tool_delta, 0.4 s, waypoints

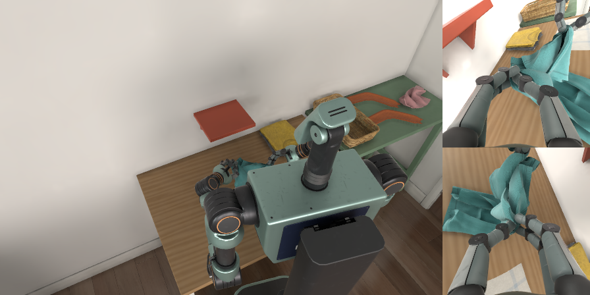R 193 1119 923, -70 70 15, -15 -35 92, 0, tips 0 -9 145, 12 5 146, -12 5 147. L 24 1107 909, 47 41 78, 67 40 -62, 0, tips 0 1 144, 12 -2 147, -12 -13 145. Base. Camera 1297, -2 74 68, 100 3 0

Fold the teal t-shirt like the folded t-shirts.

R506471498498503498500t500513494i500490495m500489495 L494522480502502501501t500490495i500511495m500505498 B500500500
